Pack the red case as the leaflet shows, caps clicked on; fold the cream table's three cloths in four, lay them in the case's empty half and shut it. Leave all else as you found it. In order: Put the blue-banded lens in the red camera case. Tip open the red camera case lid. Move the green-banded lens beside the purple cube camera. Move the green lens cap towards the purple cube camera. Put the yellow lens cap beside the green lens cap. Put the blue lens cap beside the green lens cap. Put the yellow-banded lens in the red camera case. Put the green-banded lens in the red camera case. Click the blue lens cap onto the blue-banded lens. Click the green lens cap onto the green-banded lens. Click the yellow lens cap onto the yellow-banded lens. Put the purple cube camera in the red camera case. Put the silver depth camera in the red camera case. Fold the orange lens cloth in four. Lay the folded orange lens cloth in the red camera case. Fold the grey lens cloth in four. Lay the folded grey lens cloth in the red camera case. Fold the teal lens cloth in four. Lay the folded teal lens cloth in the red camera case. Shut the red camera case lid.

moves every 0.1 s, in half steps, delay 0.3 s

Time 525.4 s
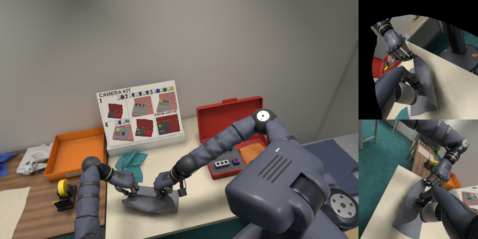C540 R470714383499600500400499507000t515553619i525554625m504553624r487550621l472552609e566637407 L431719388507600500400507502000t514453621i520441625m504445624r487448622l472446609e420681318

R498520476500502500500 L498512479m501507497
R500520484 L498514488
R500514491 L498512492
R501506497
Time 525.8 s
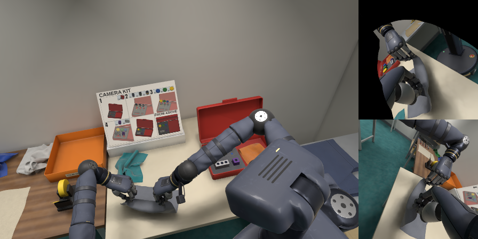C540 R470715376500600499401500510000t515553619i525554625m504553624r487550621l472552609e562636405 L430718382506600500400506503000t514453621i520441625m504445624r487448622l472446609e417682311

hold
hold
L500500500
hold
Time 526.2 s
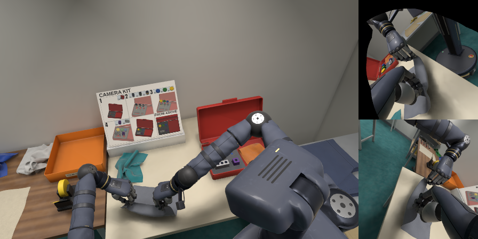C540 R470718374500600499401500511000t515553619i525554625m504553624r487550621l472552609e561638405 L429720380507600500400507503000t514453621i520441625m504445624r487448622l472446609e417683310

R501504506 L501504506
R502508512 L503506514
R502514521 L502510521
R503516528 L503512526
R503516528500502500500 L504514525
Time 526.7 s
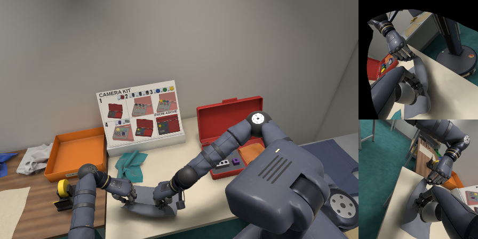C540 R470718375500600500401500510000t515553619i525554625m504553624r487550621l472552609e561639406 L430721382507600499400507503000t514453621i520441625m504445624r487448622l472446609e418683311

R503516528 L504512525
R503516526 L504512525
R503516526 L504512525
R503516528500502500500 L504514525
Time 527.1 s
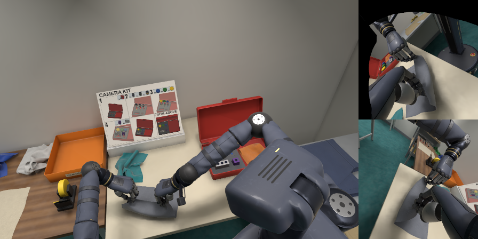C540 R471722381500600500401500511000t515553619i525554625m504553624r487550621l472552609e563641407 L430723387507600499400507503000t514453621i520441625m504445624r487448622l472446609e420684317

R503516528e504504503 L505514527
R503516528e506506503 L503514528
R503514528e511524508 L503514526
R505516527501502502500e517536511 L504514525
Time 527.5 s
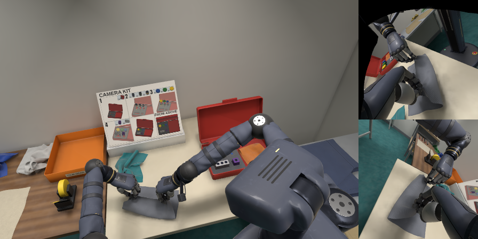C540 R471725386500600499401500512000t515553619i525554625m504553624r487550621l472552609e564643408 L431726392507600499400507503000t514453621i520441625m504445624r487448622l472446609e422684321

R503516526e516532509 L504512525
R503518528e510522506 L504514525
R503516526499500503500e509514504 L503514526
R505516527e509512504 L503514526
